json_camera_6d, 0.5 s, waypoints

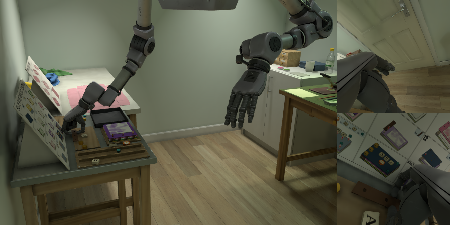R -432 101 1482, 0 95 31, -99 6 -16, 9, tips 15 28 109, 22 60 110, 5 44 65, -12 41 57, -27 38 53. L 210 11 952, 0 94 33, 63 -26 73, 96, tips 15 12 123, 26 -105 124, 5 -106 125, -16 -106 122, -40 -102 103. Base. Camera 595, 0 -94 -33
{"right": {"position": [-0.432, 0.101, 1.482], "rotation": [0.169, 0.307, -0.937, -0.986, 0.056, -0.160], "gripper": 0.009, "thumb": [0.015, 0.028, 0.109], "index": [0.022, 0.060, 0.110], "middle": [0.005, 0.044, 0.065], "ring": [-0.012, 0.041, 0.057], "little": [-0.027, 0.038, 0.053]}, "left": {"position": [0.210, 0.011, 0.952], "rotation": [-0.777, -0.211, 0.593, 0.629, -0.260, 0.732], "gripper": 0.096, "thumb": [0.015, 0.012, 0.123], "index": [0.026, -0.105, 0.124], "middle": [0.005, -0.106, 0.125], "ring": [-0.016, -0.106, 0.122], "little": [-0.040, -0.102, 0.103]}, "base": [0.000, 0.000, 0.000]}

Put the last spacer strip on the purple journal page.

{"right": {"position": [-0.395, 0.083, 1.462], "rotation": [0.356, 0.352, -0.865, -0.932, 0.196, -0.304], "gripper": 0.000, "thumb": [0.016, 0.034, 0.107], "index": [0.022, 0.055, 0.108], "middle": [0.005, 0.045, 0.063], "ring": [-0.012, 0.042, 0.056], "little": [-0.027, 0.040, 0.051]}, "left": {"position": [0.210, 0.011, 0.952], "rotation": [-0.777, -0.210, 0.593, 0.630, -0.260, 0.732], "gripper": 0.096, "thumb": [0.015, 0.012, 0.123], "index": [0.026, -0.105, 0.124], "middle": [0.005, -0.106, 0.125], "ring": [-0.016, -0.106, 0.122], "little": [-0.040, -0.102, 0.103]}, "base": [0.000, 0.000, 0.000]}
